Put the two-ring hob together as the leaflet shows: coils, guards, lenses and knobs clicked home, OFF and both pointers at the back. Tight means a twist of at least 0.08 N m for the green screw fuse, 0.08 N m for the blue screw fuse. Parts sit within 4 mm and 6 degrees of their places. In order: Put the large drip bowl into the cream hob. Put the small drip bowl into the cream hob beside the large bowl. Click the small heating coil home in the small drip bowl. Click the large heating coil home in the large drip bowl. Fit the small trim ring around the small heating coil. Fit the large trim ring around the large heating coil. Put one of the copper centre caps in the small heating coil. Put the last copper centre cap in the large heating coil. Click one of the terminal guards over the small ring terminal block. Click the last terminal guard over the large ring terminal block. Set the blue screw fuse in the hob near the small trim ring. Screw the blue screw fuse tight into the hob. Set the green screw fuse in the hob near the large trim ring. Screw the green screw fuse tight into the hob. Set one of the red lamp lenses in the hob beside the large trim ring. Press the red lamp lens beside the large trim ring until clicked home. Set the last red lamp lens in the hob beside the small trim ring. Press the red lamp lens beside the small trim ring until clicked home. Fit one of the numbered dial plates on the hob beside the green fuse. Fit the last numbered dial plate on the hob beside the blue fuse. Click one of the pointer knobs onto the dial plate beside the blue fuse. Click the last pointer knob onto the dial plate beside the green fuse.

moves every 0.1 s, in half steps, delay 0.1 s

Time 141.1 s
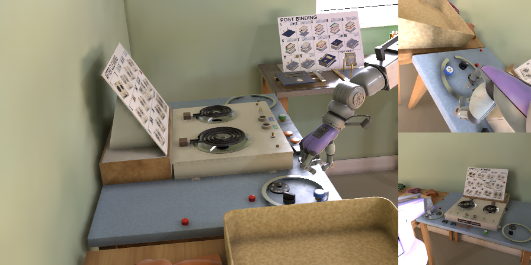C523 R563656530500600500410500456007t517529604i518565604m506536587r491531579l481532571e608597557

hold
hold
R499498502
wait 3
R501510503
R501522503
R499530502500498500500
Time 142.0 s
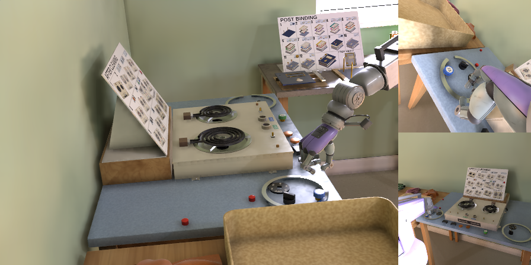C523 R563656530500600500410500456007t517529604i518566604m506536587r491531578l481532571e607598557

R499532502
R502530501
R502526501
R502518501
R501512503
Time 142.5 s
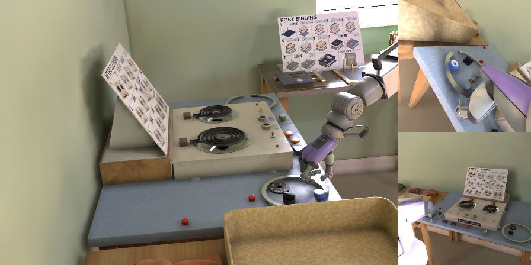C523 R563664530500600500411500455007t517529604i518566604m506536587r491531578l481532571e607604557

R501506503
Ri499501501
Rt500502500i499500501
Rt500505500i500497501
hold
Rt500504500i500496501
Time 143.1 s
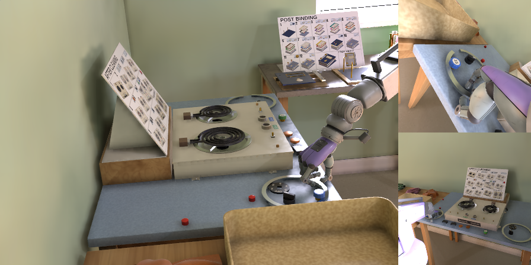C523 R563666530500600500411500455005t517531604i518565604m506536587r491531578l481532571e607606557

Ri500496500
Rt500502500i500496500
Rt500501500i500496500
Rt500497500i500496500
R502502501t500498500i500500501
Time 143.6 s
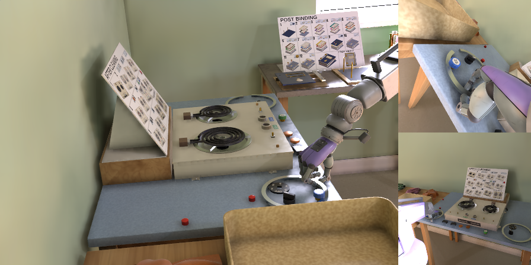C523 R563666530500600500411500455000t517535604i519560604m506536587r491531578l481532571e607606557

Rt500501499i500499499m500500499l501500499
Rt501505498i501497498m500499496r501499496l501500497
Rt501507497i501495497m500498496l502499496
Rt501505498m500498496r500499496
Rt501506498i501494498m500498496r500499496l502500496
Rm500498496r500499496l502500496
Rt500505498m500499496r500499496
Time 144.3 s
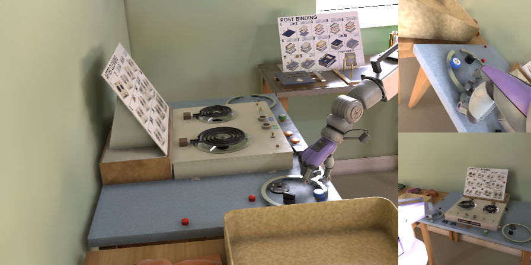C523 R563666530500600500411500455000t518536603i519558603m506534581r492530574l483531565e607606557

Ri501494497m501499496r500499496l501499496
Rm501499496r500499496l500499496
Rm500499496r500499496
Rm500499496r500499496l500500498
R503502502m500499496r500499496l500501498
R504502500
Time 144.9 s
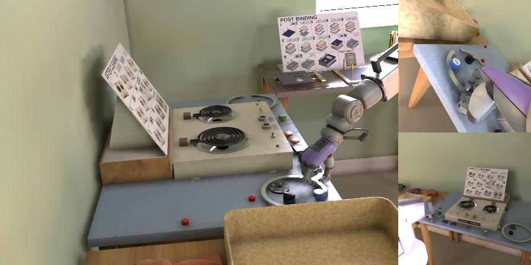C523 R563666530500600500411500455000t518536604i519558604m507532575r492528569l483530559e607606557

R507500500m500500497r500500497
R510500499
hold
hold
hold
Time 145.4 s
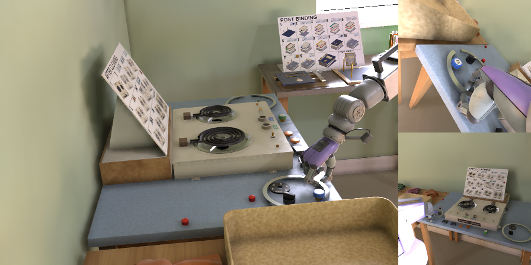C523 R564666530500600500411500455000t517537604i519558604m507532571r492528565l483531557e608606556

R506500502
R509500501m500501499r500501498l501500500
hold
hold
hold
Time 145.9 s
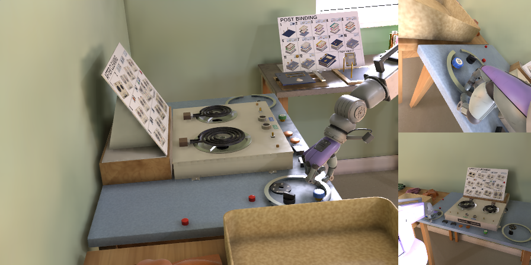C523 R565666530500600500411500455000t517537604i519558604m507533570r492529565l483531557e609605556

R502496501
R502488501
R502470501
R500450504500502500500
R494430513500506500500
R486418525500512500500
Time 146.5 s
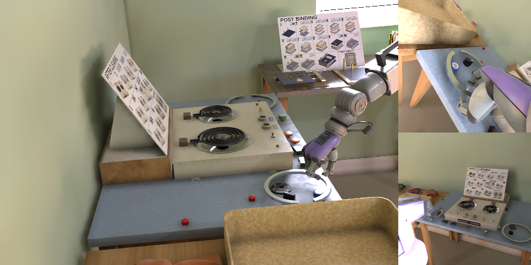C523 R565659530500600500410500456000t518537604i519559604m507533570r492529565l483531557e609601557

R476420541498520499500
R466428556498528499500
R457446570498536499500
R452456578500540500500
R448464583500542500500
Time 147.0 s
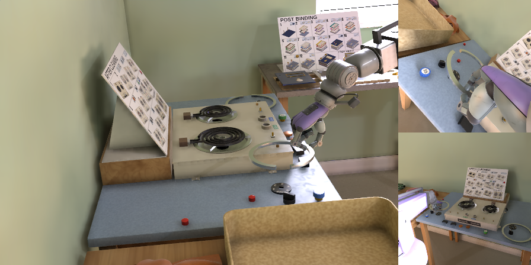C523 R558643541502600499404501474000t518537604i519558604m507533570r492529565l483531557e606586562

R449468586500544500500
R448474588500544500500
R446480587500544500500
R445486588501546498500
R445490588501546498500
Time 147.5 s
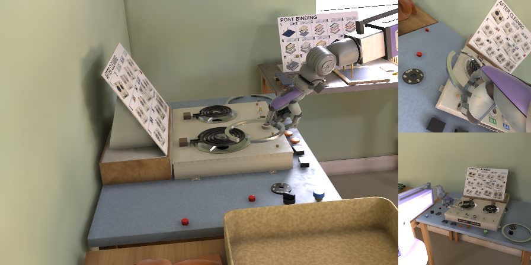C523 R543635564502600497401503515000t518537604i519558604m507533570r492529565l483531557e595581571

R445492593501546498500
R446496591501546498500
R445496588501546498500
R444496590501546498500
R444496590501546498500
